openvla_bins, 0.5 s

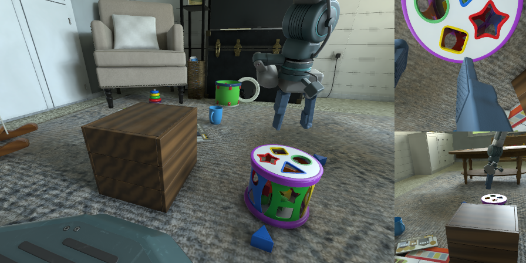R 232 -21 510, 1 82 57, -100 -3 7, 60. Camera 443, 1 -92 -40

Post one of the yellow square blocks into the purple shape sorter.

128 102 116 128 128 128 169
